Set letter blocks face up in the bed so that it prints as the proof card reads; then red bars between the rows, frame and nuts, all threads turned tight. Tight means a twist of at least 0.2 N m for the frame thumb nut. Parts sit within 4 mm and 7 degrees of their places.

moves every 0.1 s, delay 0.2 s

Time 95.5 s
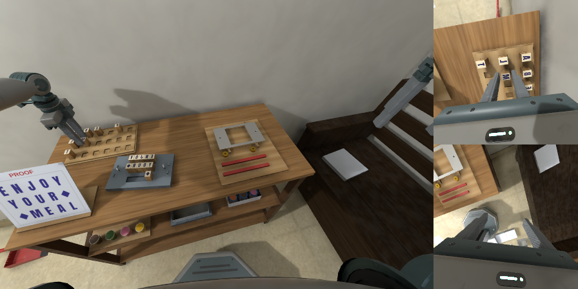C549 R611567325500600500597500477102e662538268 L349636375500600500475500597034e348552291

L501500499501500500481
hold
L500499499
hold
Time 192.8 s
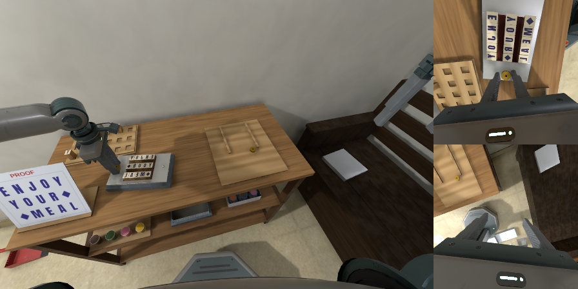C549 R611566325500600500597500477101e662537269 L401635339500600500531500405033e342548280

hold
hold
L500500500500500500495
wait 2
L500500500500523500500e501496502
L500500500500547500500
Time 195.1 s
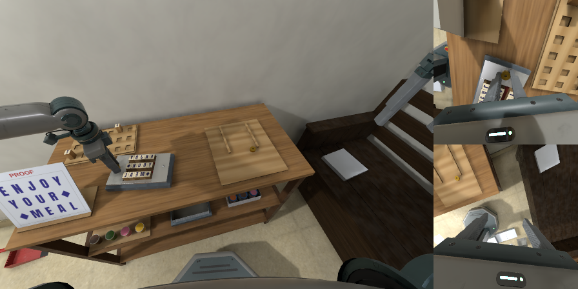C549 R611566325500600500597500477101e661537269 L401635339500600500465500594025e343545281

L499500500501574501500
L499500500501574501500
L499500500500574500500e500498501
L499500500500574500500
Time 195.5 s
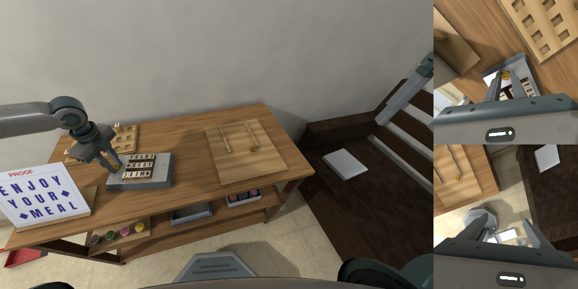C549 R611565325500600500597500477101e661536269 L401634339500600500546500589025e343544281

L499500500500574500500
L499500499501574500500e501497501
L499500499501574500500
L499500499501571500500
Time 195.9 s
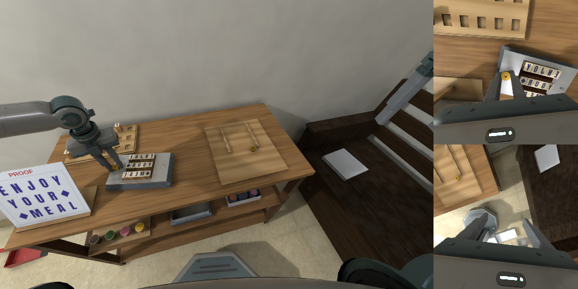C549 R611565325500600500597500477101e661536269 L401634339500600500597500526024e343543281

L499500499500558500500
L499500499500542500510
L499500499500525500509
L500500499500508500500
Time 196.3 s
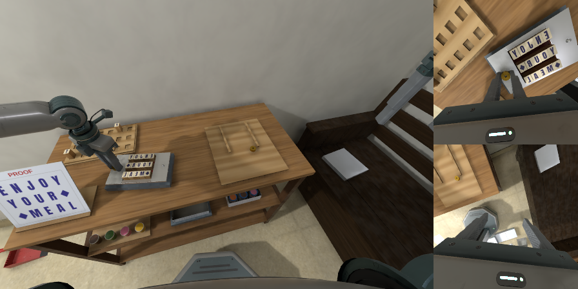C549 R611565325500600500597500477101e661536269 L401634339500600500591500458034e343543281

L500499499500481500500e501497502
L500499499500456500500
L500499499500438500500
L500499499500430500500e501500502
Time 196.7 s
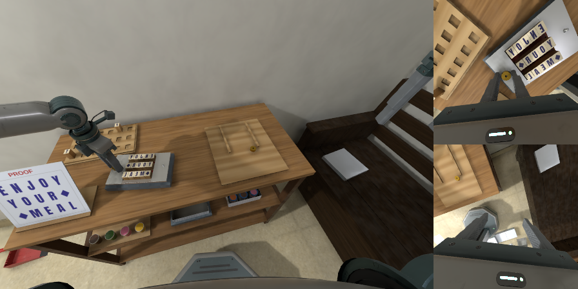C549 R611565325500600500597500477101e661536269 L401634339500600500595500468033e343543281

L500500499500428500500
L500500499500427500500
L500500499500426500500e501501502
L500499499500426500500
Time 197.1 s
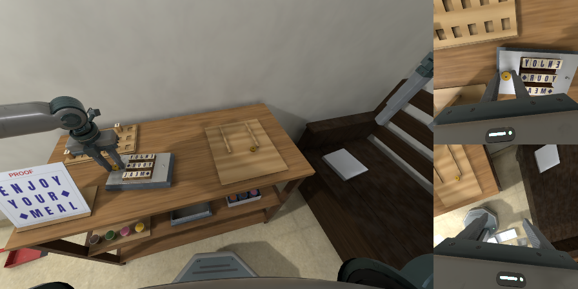C549 R611565325500600500597500477101e662537269 L401635339500600500589500545033e343544281

L500498500500426500500
L500499499500426500500e501501502
L499499499500426500500
L499500499500426500500
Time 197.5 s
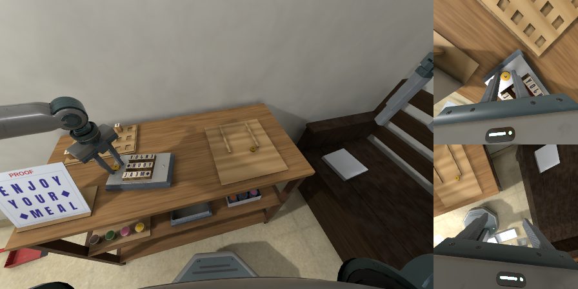C549 R611565325500600500597500477101e662537269 L401635339500600500526500597033e343544281

L499500499500426500500e500501500
L500499499500426500500
L500499499500427500500
L500499499500427500500e500501501
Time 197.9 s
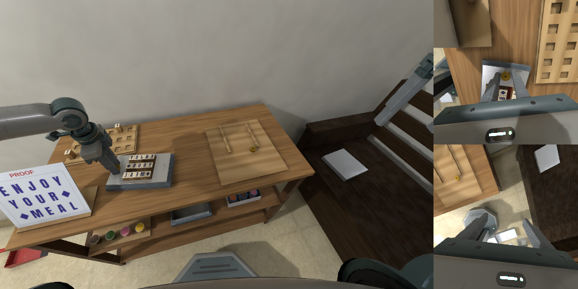C549 R611565325500600500597500477101e662536269 L401635339500600500446500584033e343544281

L500499499500426500500
L500499499500426500500
L500500499500426500500e500501501
L500500499500426499500
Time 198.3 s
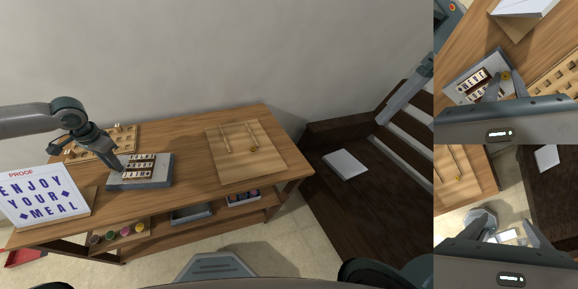C549 R611565325500600500597500477101e662537269 L401635339500600500401500517033e343546281

L500500499500426499500
L500499499500426499500e500500500
L500499499500427500500
L500499499500427500500
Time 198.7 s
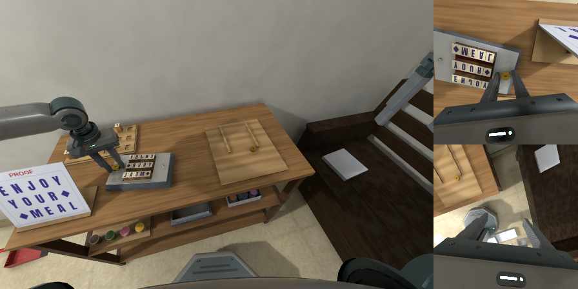C549 R611565325500600500597500477101e662537269 L401635339500600500422500438033e342546281

L500499499500426500500e502501503
L500499499500429500500
L499499499500441500500
L500499499500458500500
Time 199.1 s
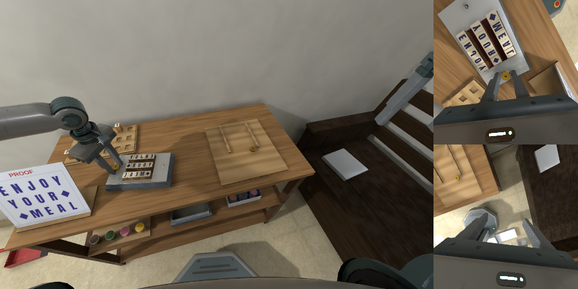C549 R611565325500600500597500477101e662536269 L401635339500600500492500400033e343546281

L499499499500475500500
hold
hold
L500500499501499500466
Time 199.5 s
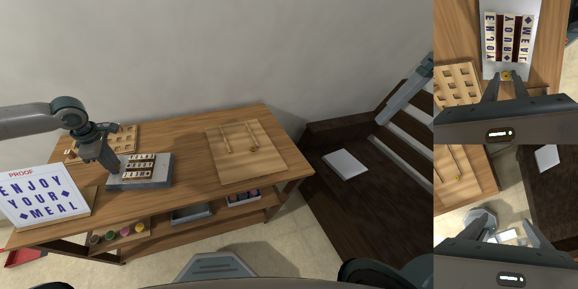C549 R611565325500600500597500477101e662536269 L401635339500600500530500404033e343547281

hold
hold
hold
hold
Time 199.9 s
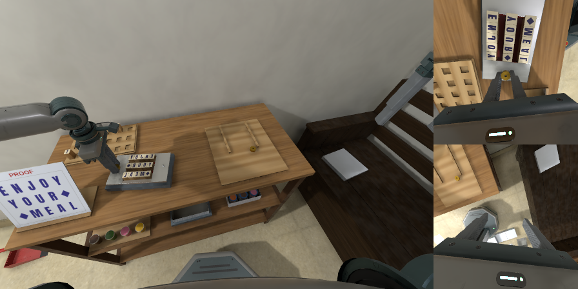C549 R611565325500600500597500477101e662537269 L401635339500600500531500405025e342547281

hold
L500499500500523500500
L500499500500547500500e501498502
L500499500500564500500
L500499500500571500500e501497502
L500499499500573500500
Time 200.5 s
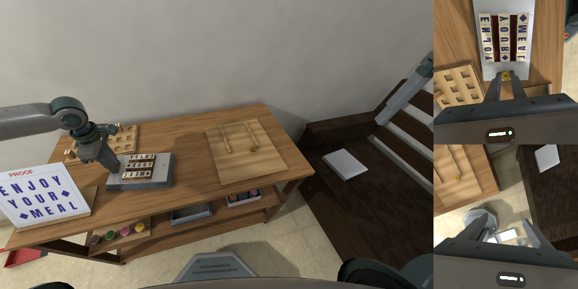C549 R611565325500600500597500477101e662536269 L401635339500600500501500400025e343546281

L500499499500573500500e501495502
L500499499500574500500
L500499499500574500500
L500499499500574500500
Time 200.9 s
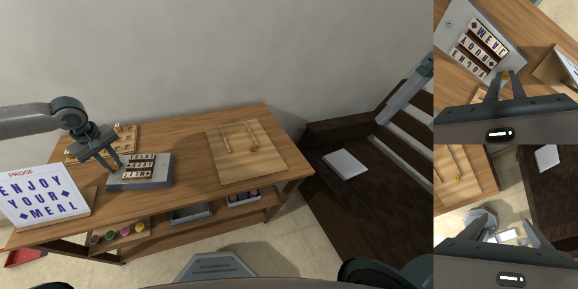C549 R611565325500600500597500477101e662536269 L401635339500600500428500431025e343546281

L500499499500572500500e501497502
L499499499500565500500
L499499499500557500500
L499499499500550500500
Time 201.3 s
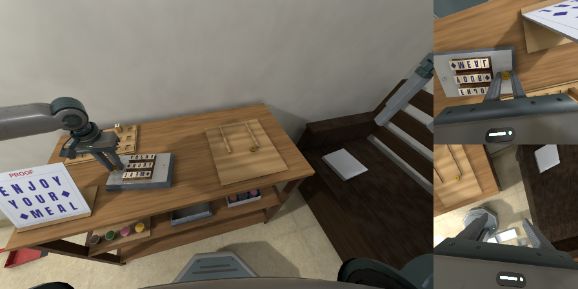C549 R611566325500600500597500477101e662537269 L401635339500600500400500506025e343545281

L499499499500547500500
L499499499500546500500e502498503
L499499499500546500500
L499499499500546500500
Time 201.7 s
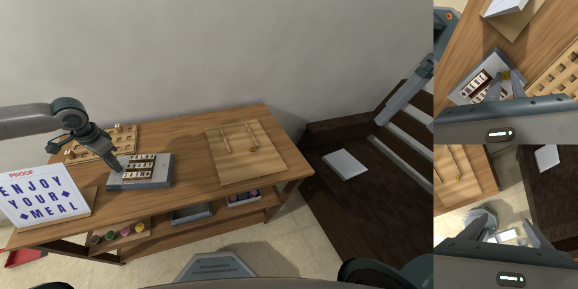C549 R611566325500600500597500477101e662537269 L401635339500600500420500560025e343545281

L499499499501546500500
L499499499501546500500
L499499499501546500500e501497501
L499499499500546501500
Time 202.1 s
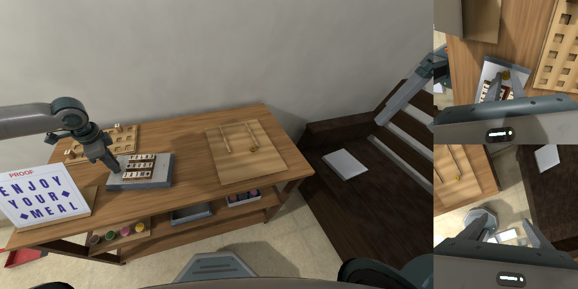C549 R611566325500600500597500477101e661537269 L401635339500600500460500592025e343545281

L499499499500546501500
L498499500500546501500
L499499500500546500500
L498499500500546500500e501499502
